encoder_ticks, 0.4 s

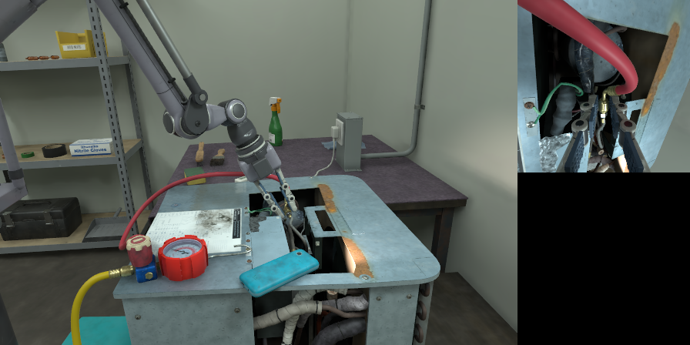R joints -37 52 152 -13 68 122, 489 298 6, 43 5 -90, 89 12 43, 18. Camera 418 -401 332, 2 94 -33, 100 -4 -5
1633,2637,3775,1895,2821,3431,18

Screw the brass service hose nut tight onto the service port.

1684,2701,3591,2024,3037,3356,30
